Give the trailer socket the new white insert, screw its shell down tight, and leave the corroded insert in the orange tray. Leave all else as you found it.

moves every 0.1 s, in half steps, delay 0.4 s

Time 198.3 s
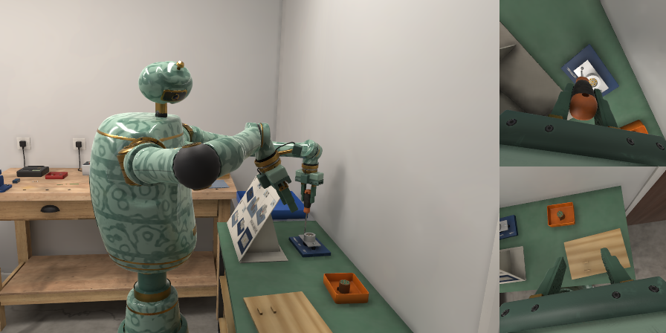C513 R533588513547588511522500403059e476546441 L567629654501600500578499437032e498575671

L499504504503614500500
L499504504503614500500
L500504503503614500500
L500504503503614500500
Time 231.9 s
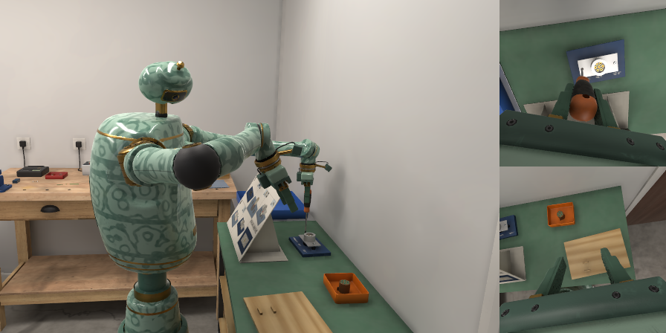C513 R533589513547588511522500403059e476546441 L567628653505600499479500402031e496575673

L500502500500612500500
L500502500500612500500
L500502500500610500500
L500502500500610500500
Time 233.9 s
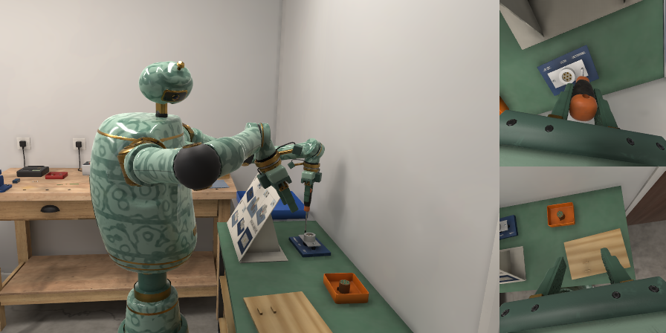C513 R533589513546588511522500403059e476546441 L567627653496600501530500595031e500582665

L499498499501390499500
L499498499501390499500
L499498501499388499500
L499498501499388499500
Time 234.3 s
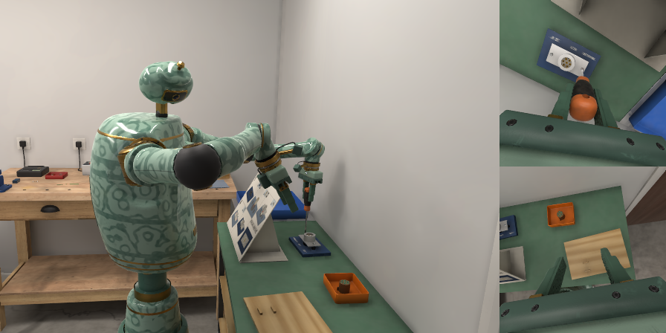C513 R533589513546588511522500403059e476546441 L567627654496600498448500585031e500579667

L497500500500388500500
L499498499500390500500e495484512
L499498499500390500500
L497498500499388499500
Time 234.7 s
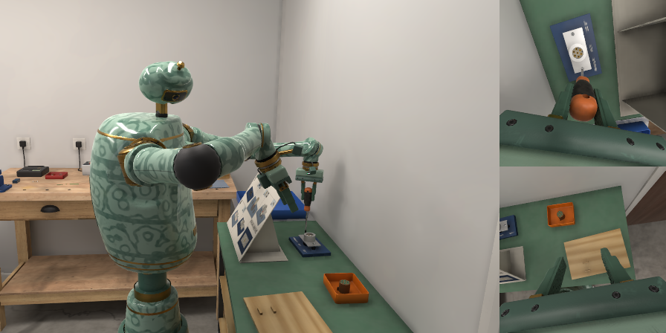C513 R533589513546588511522500403059e476546441 L567627653499600496404500527031e498578670

L497498500499388499500
L499496501500388500500
L500498500500390500500
L500498497499388499500
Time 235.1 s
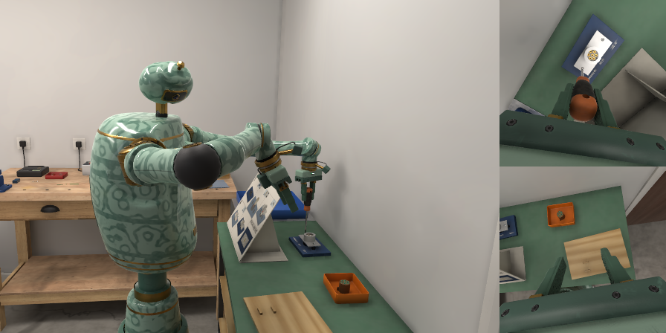C513 R533589513546588511522500403059e476546441 L567627654502600497417500445031e497575672

L499498499499390499500
L497498500500390500500
L499498499500396500500
L500506500501436499500
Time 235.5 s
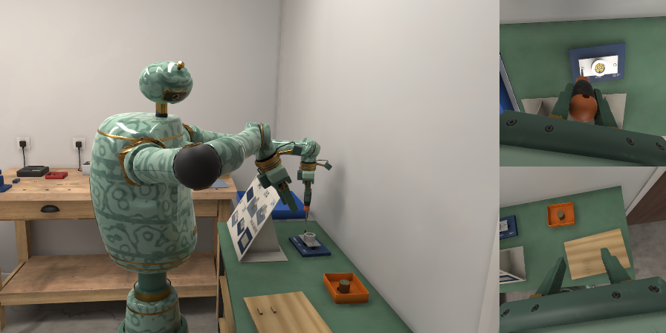C513 R533589513546588511522500403059e476546441 L567627653504600500498500400031e496573673

L500510500501478499500
L499508499
hold
hold
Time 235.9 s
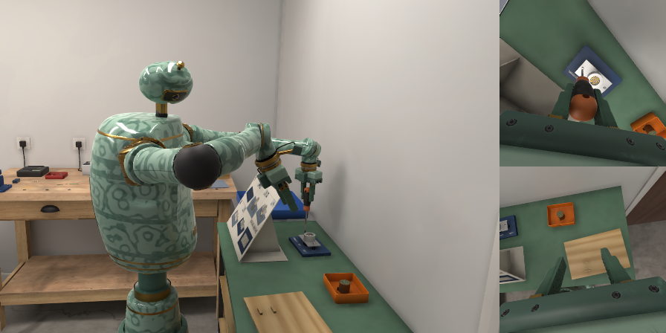C513 R533589513546588511522500403059e476546441 L567627653503600503572500431031e497570673

L499502501499548501500
L499502501499596501500
L499502501500610500500
L500502500501612501500
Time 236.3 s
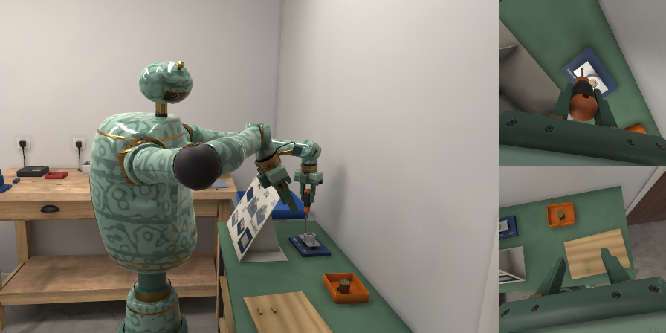C513 R533589513547588511522500403059e476546441 L567628653503600504579500438031e498570673

L500504500501612501500
L500502500501610501500
L499502501499612501500
L499502501499612501500
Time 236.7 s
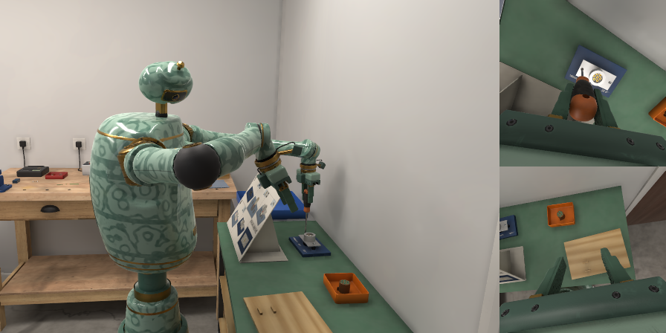C513 R533589513546588511522500403059e476546441 L567628653504600502543500410031e496573674

L500502500500612500500
L500502500501612501500
L500502500501610501500e507502490
L500502500500612500500
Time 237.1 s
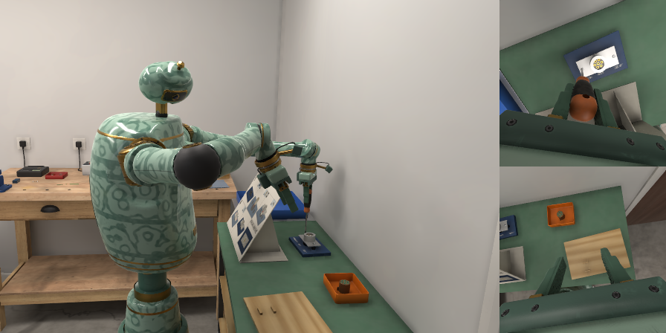C513 R533589513546588511522500403059e476546441 L567628653504600498450500413031e496575673

L499502501500612500500
L500502500500610500500
L500502500500612500500
L499502499500612500500
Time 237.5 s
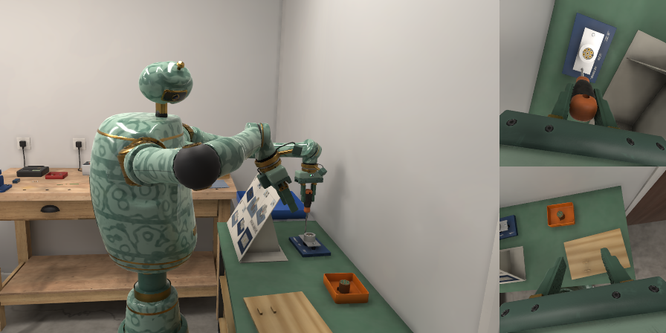C513 R533589513546588511522500403059e476546441 L567628653501600496402500481031e497577671

L499502499500612500500
L500502500500612500500
L500502500500610500500
L499502499500610500500
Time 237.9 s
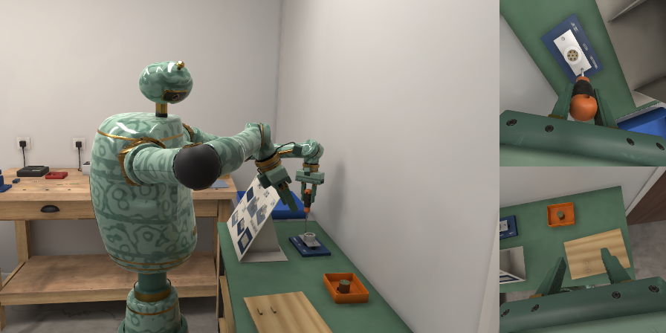C513 R533589513546588511522500403059e476546441 L567628654497600496421500562031e499578668

L499500499500612500500
L500498500500604500500
L500492500500566500500
L499488501500514500500
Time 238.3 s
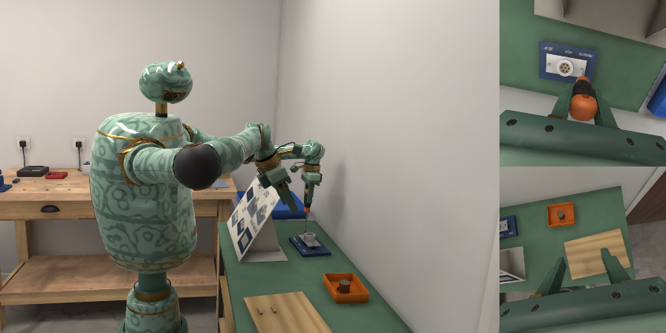C513 R533589513547588511522500403059e476546441 L567628653496600500495500600031e500581666

L499490501500454500500
L500496500499410499500
L500498500499392499500
L499498501500388500500
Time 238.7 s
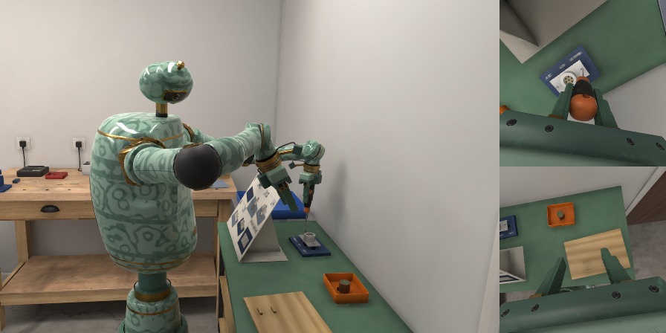C513 R533589513546588511522500403059e476546441 L567628653497600503561500579031e500582665

L499498501500388500500
L499498499500390500500
L499498499500390500500
L500498500501390499500
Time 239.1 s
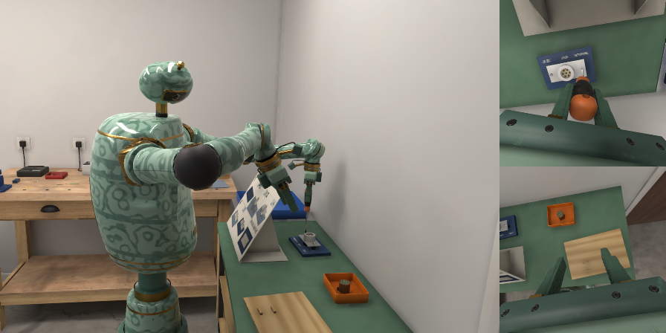C513 R533589513546588511522500403059e476546441 L567627653496600500510500600031e500580666

L499498501500390500500
L497498500499388499500
L497498500500388500500
L499498501500388500500e494484513
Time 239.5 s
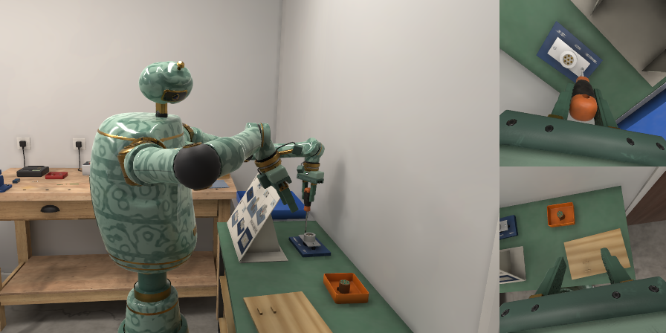C513 R533589513546588511522500403059e476546441 L567627653496600497439500579031e499578668

L499498499500390500500
L497498500500390500500
L499498499499390499500
L500498500499388499500
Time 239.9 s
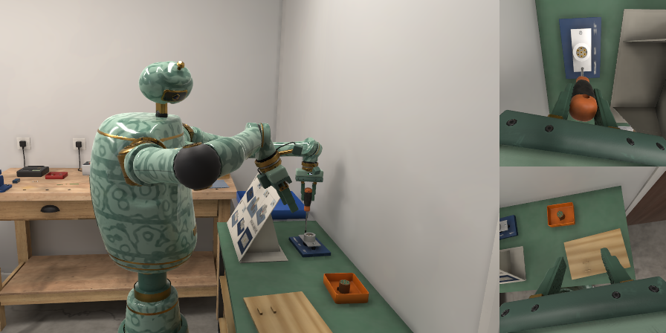C513 R533589513546588511522500403059e476546441 L567627654500600496400500506031e497577671

L500498500500388500500
L499498499500390500500
L499498499500390500500
L497498500500388500500
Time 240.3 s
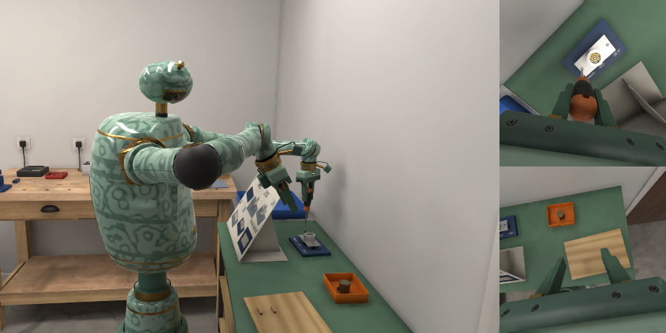C513 R533589513546588511522500403059e476546441 L567627653504600497438500422031e496574673

L499498499500388497500
L499500499500396497500
L500504500500436500500
L500510500500478500500
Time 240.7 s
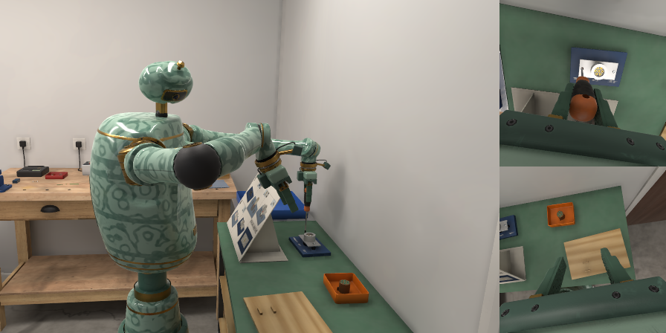C513 R533589513546588511522500403059e476546441 L567627653504600500508500400031e497571673

hold
L497502500
hold
hold
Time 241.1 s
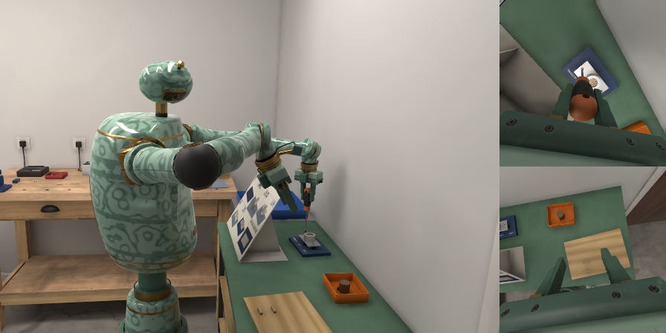C513 R533589513546588511522500403059e476546441 L567627653503600503578500437031e498569672

L500500500499548501500
L499502501500596503500
L499502501500610500500
L499502501500610500500
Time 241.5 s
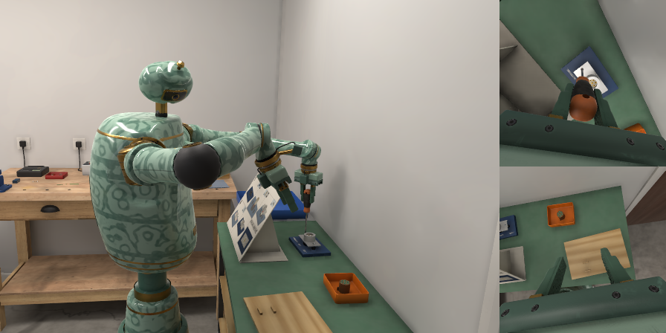C513 R533589513547588511522500403059e476546441 L567628653503600504579500438031e497570673

L499502501501612501500
L500502500501612501500
L500502500501612501500e503506497
L500502500501612501500
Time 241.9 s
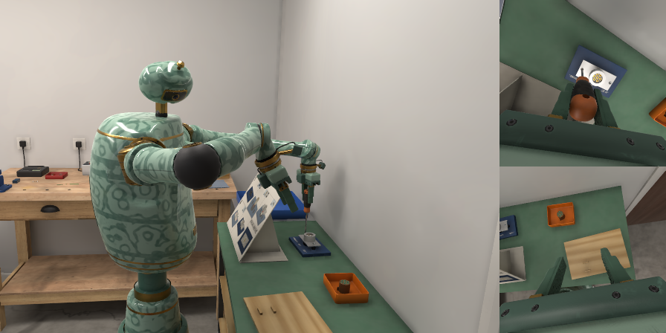C513 R533589513546588511522500403059e476546441 L567628653505600501533500406031e496572674

L499502501501612501500
L499502501500612500500
L500502503500612500500
L500502500501612501500
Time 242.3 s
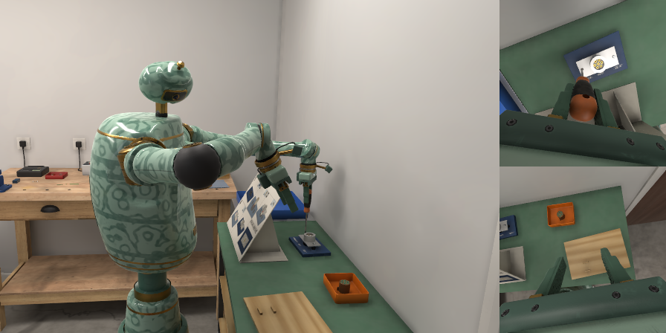C513 R533589513546588511522500403059e476546441 L567628653504600498450500413031e496574673

L500502500501612501500
L500502500500612500500
L500502500500610500500
L500502500500610500500
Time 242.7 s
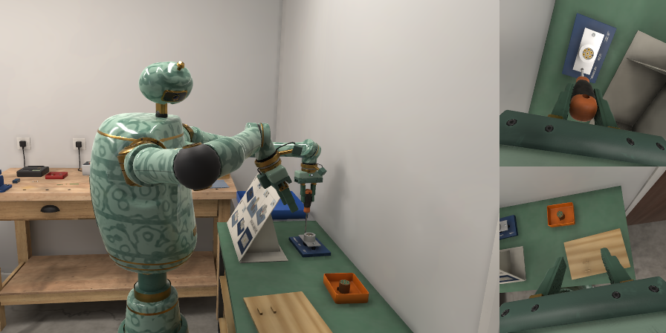C513 R533589513547588511522500403059e476546441 L567628654501600495402500481031e497576672

L500502500501612499500
L500502500501612499500
L500502500500610500500
L500502500500612500500
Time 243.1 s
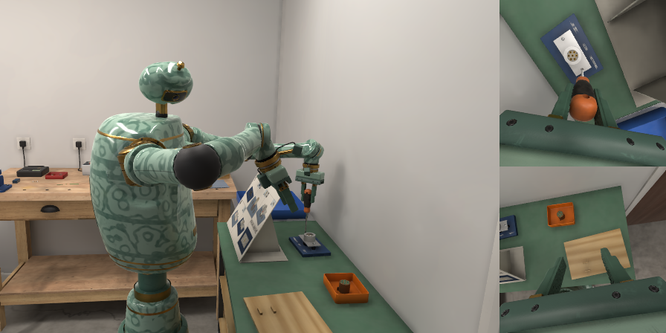C513 R533589513546588511522500403059e476546441 L567628654497600496421500562031e499578668

L499500501500612500500
L499498501500604500500e496504502
L500492500500564500500
L500488500500514500500
